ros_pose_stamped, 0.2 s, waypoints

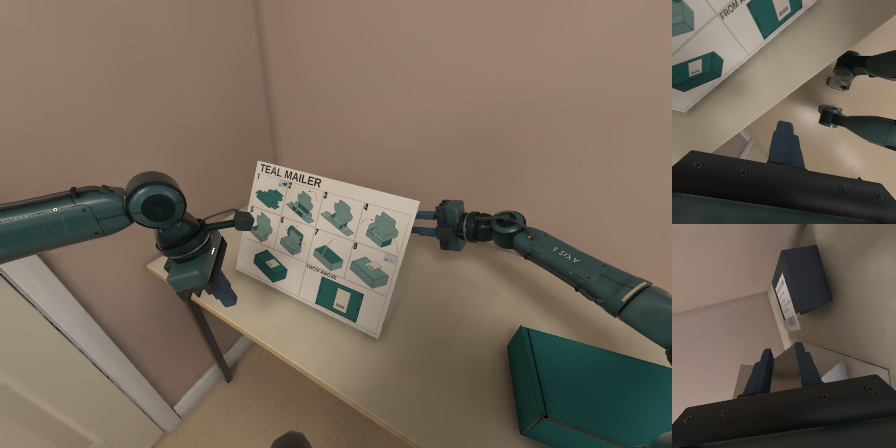R 637 -288 138, 70 63 -34, -25 -22 -94, 30. L 443 130 153, 1 -21 -98, -100 -2 0, 0. Base. Camera 116 -13 528, 81 -12 -58, -14 -99 0
right_pose: {position: {x: 0.6366, y: -0.2883, z: 0.1378}, orientation: {x: -0.746, y: 0.333, z: -0.232, w: 0.528}}
right_gripper: {position: 0.0305}
left_pose: {position: {x: 0.4427, y: 0.1298, z: 0.1532}, orientation: {x: 0.710, y: -0.696, z: 0.075, w: 0.072}}
left_gripper: {position: 0.0000}
base: {forward: 0.0000, left: 0.0000, turn_left: 0.000}

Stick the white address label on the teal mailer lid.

right_pose: {position: {x: 0.6552, y: -0.2741, z: 0.1218}, orientation: {x: -0.743, y: 0.341, z: -0.238, w: 0.525}}
left_pose: {position: {x: 0.4427, y: 0.1297, z: 0.1532}, orientation: {x: 0.710, y: -0.696, z: 0.075, w: 0.072}}
base: {forward: 0.0001, left: 0.0002, turn_left: 0.000}
